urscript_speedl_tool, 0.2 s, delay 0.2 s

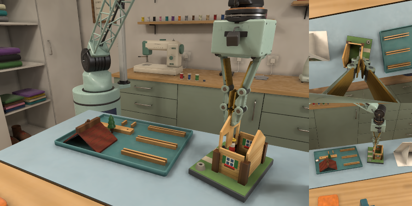R 208 221 534, 0 100 0, -73 0 69, 4. Base. Camera 382, 0 32 95, 100 0 0

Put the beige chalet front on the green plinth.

speedl(in_tool([0.000, -0.001, 0.044, 0.00, 0.00, 0.00]), a=5)
rq_move(255)
set_base([0.000, 0.000, 0.00])
